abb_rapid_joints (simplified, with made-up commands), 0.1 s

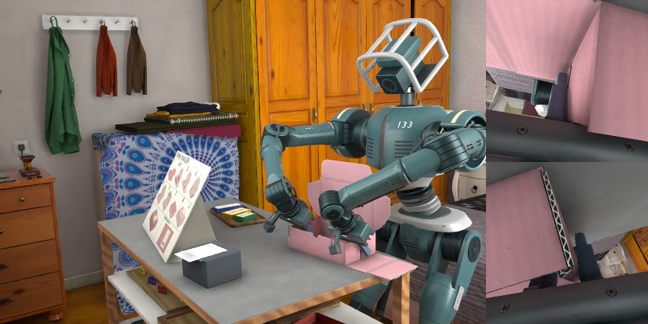R joints 93 13 -118 71 -50 98 50, 391 -95 35, -66 -15 -74, 7 -99 13, 21. L joints 95 23 -120 82 -46 87 50, 370 112 23, -66 -4 -75, 5 -100 1, 2. Torso joints 366. Base. Camera 1399 977 503, -58 -80 -16, -81 59 -5
T_ROB_R: MoveAbsJ [93.3,12.6,-118.0,71.5,-49.7,98.3,50.1], v10, fine, tool0;
T_ROB_R: g_MoveTo 21.0;
T_ROB_L: MoveAbsJ [94.6,22.7,-120.1,82.2,-46.3,87.3,49.6], v10, fine, tool0;
T_ROB_L: g_MoveTo 2.1;
Set_torso [365.6];
Set_base [0.0,0.0,0.0];

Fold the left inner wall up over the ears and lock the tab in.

T_ROB_R: MoveAbsJ [93.3,12.5,-118.1,71.4,-49.9,98.2,50.1], v20, fine, tool0;
T_ROB_R: g_MoveTo 0.1;
T_ROB_L: MoveAbsJ [94.1,22.7,-120.3,81.4,-46.0,87.5,49.5], v40, fine, tool0;
T_ROB_L: g_MoveTo 0.0;
Set_base [0.0,0.1,0.0];
